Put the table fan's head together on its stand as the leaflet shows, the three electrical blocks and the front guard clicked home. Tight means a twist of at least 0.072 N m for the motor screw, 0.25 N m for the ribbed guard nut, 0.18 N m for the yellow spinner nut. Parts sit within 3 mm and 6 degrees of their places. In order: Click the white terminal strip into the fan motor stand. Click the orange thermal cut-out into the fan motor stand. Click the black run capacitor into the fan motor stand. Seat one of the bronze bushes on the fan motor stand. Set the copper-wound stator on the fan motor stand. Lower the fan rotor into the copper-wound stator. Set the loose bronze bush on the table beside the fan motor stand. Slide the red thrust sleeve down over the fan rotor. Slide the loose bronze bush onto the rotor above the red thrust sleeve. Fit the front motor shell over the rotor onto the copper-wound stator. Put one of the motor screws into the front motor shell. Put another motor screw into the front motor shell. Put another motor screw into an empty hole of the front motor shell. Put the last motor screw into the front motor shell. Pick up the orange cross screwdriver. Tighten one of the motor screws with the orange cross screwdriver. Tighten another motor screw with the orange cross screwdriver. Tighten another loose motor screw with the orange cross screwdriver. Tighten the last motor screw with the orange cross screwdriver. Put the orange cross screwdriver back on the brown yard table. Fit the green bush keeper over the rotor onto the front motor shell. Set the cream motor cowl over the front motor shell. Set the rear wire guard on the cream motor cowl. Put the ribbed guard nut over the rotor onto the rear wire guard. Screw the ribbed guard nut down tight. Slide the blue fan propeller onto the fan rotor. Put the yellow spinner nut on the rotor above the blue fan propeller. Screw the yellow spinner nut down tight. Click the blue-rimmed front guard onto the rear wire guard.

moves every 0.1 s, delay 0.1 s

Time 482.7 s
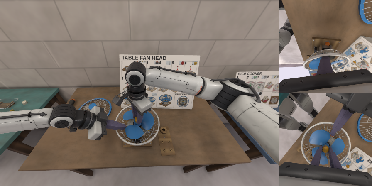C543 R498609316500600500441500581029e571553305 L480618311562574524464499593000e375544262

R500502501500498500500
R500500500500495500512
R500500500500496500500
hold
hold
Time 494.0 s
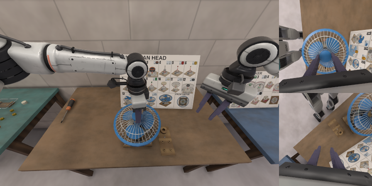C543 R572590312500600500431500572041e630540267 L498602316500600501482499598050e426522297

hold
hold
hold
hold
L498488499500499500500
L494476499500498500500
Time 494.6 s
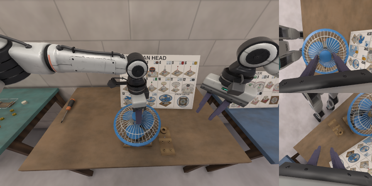C543 R572591312500600500431500572041e630540267 L498602316500600500482500598062e426522297

L481475497500495500500
L467483495500492500500e469488488
L456490494500491500500e460492484
L449495493499490500500e454497480
L446499492499489500500e452501476
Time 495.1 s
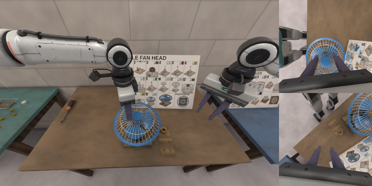C543 R572591312500600500431500572041e630540267 L484592314500600501471499596062e413516292

L446500492500489500500e454501472
L446500492500490501500
L446499493499490501500
L446499493499489501500
L447499492500489501500
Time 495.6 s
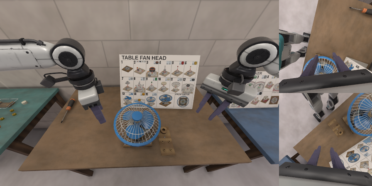C543 R572591312500600500431500572041e630540267 L452591309501600500451500587062e384520271

L447499492500490501500
L448499493499490500500e473511461
L455500494499491500500e480508466
L466500495500493501500
L481500497
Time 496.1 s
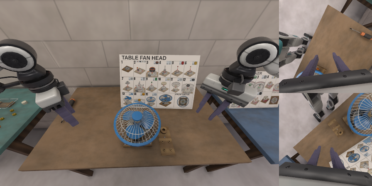C543 R572591312500600500431500572041e630540267 L427591306501600500436501577062e372525254

L494500499500499501500
hold
hold
hold
hold
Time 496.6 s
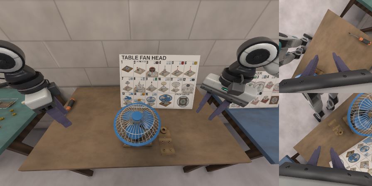C543 R572591312500600500431500572041e630540267 L422591305500600500434500575062e370526250

hold
hold
hold
hold
hold
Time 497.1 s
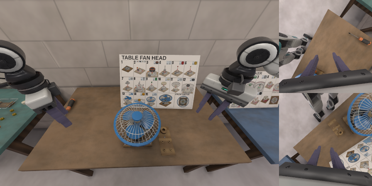C543 R572591312500600500431500572041e630540267 L422591305500600500434500575062e370526251

hold
hold
hold
hold
hold
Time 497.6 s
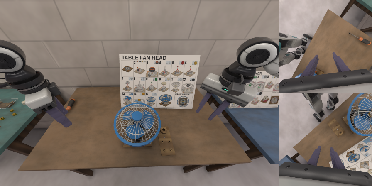C543 R572591312500600500431500572041e630540267 L422591305500600500434500575062e370526251

done
